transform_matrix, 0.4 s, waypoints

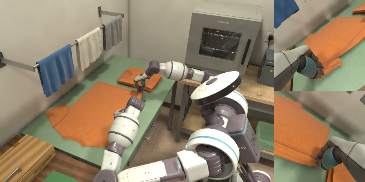R 766 -442 850, -7 -1 -100, 100 5 -7, 0, tips 21 49 154, 31 65 156, 6 62 153. L 647 48 905, -7 0 -100, -100 4 7, 0, tips 20 -48 154, 31 -65 156, 6 -63 154. Base. Camera 88 980 1938, 37 -73 -57, -89 -46 1
right matrix: -0.051 0.996 -0.070 0.766 0.999 0.051 -0.006 -0.442 -0.003 -0.070 -0.998 0.850; gripper: 0.000; thumb: 0.021 0.049 0.154; index: 0.031 0.065 0.156; middle: 0.006 0.062 0.153
left matrix: -0.043 -0.996 -0.074 0.647 -0.999 0.043 0.003 0.048 0.000 0.074 -0.997 0.905; gripper: 0.000; thumb: 0.020 -0.048 0.154; index: 0.031 -0.065 0.156; middle: 0.006 -0.063 0.154
base: 0.000 0.000 0.000

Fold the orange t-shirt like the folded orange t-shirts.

right matrix: -0.051 0.991 -0.126 0.779 0.999 0.050 -0.008 -0.442 -0.001 -0.126 -0.992 0.866; thumb: 0.026 0.087 0.135; index: 0.028 0.038 0.142; middle: 0.007 0.053 0.148
left matrix: -0.036 -0.989 -0.141 0.691 -0.999 0.036 0.002 0.050 0.003 0.141 -0.990 0.947; thumb: 0.026 -0.089 0.135; index: 0.028 -0.037 0.143; middle: 0.007 -0.052 0.148
